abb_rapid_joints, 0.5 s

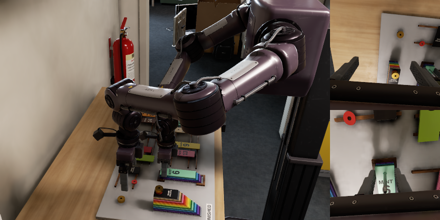R joints 59 -1 -105 66 -64 -23 155, 379 59 789, 0 0 -100, 2 -100 0, 39. L joints 76 53 -96 95 -74 -10 133, 466 267 934, 0 0 -100, 2 -100 0, 110. Torso joints 850. Base. Camera 262 1047 1632, 11 -86 -50, -99 -14 3
T_ROB_R: MoveAbsJ [58.8,-1.0,-104.6,66.1,-64.3,-23.3,154.8], vmax, fine, tool0;
T_ROB_R: g_MoveTo 39.1;
T_ROB_L: MoveAbsJ [76.0,52.9,-95.7,95.5,-73.6,-10.2,132.8], vmax, fine, tool0;
T_ROB_L: g_MoveTo 110.0;
Set_torso [849.6];
Set_base [0.0,0.0,0.0];

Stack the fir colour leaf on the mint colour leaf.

T_ROB_R: MoveAbsJ [58.7,-0.9,-104.6,66.0,-64.1,-23.1,154.5], vmax, fine, tool0;
T_ROB_R: g_MoveTo 54.1;
Set_base [0.0,-0.1,0.0];
